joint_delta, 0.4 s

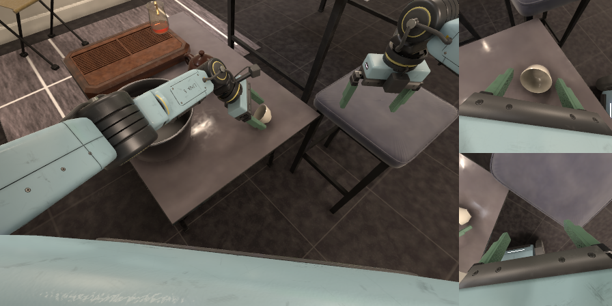R joints 66 40 -67 76 -109 92 -148, 534 -289 154, 0 0 -100, 0 -100 0, 110. L joints 55 -2 -54 27 -93 53 -83, 585 -35 34, 14 -67 -72, -99 -10 -10, 86. Torso joints 11. Camera 90 7 579, 53 6 -85, 10 -99 0

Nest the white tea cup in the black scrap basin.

L500500500500500500500466
